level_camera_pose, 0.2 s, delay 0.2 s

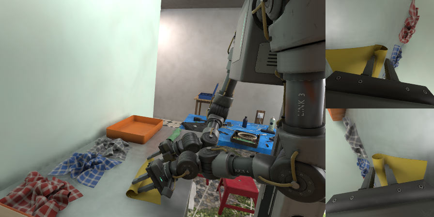R -18 424 755, -80 57 16, 56 82 -12, 29. L -57 424 570, -80 57 17, -56 -82 11, 28. Base. Camera 452, 2 21 98, 100 -8 0
R495606439420557516556582488029 L486606393420557517444418511028 B500500500

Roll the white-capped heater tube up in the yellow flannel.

R496606439423561516560579488029 L486606393423562516439421512029
